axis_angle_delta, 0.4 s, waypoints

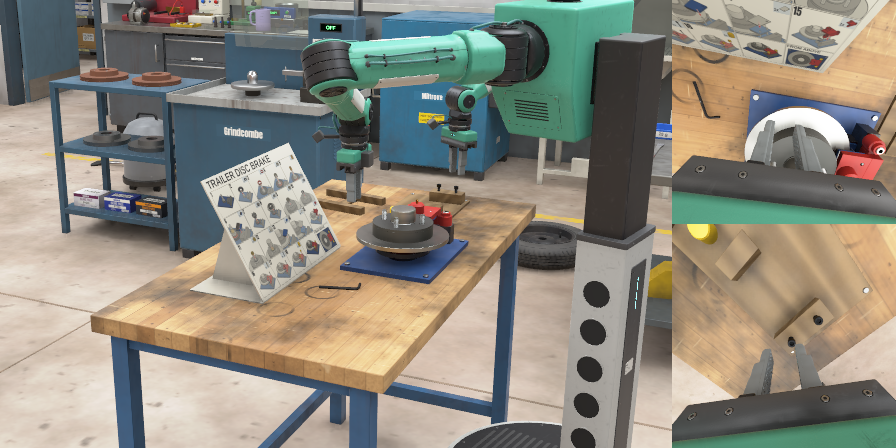R 481 -270 110, 1 1 -100, 95 -32 0, 29. L 430 300 166, 0 0 -100, 24 -97 0, 24. Base. Camera -921 2082 806, 59 -75 -30, -78 -62 0

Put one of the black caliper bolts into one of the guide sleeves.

right position: 0.6 -1.2 -2.5; rotation: -0.13 -0.08 0.99 3.0
left position: 0.0 0.0 0.0
base: 0.0 0.0 0.0
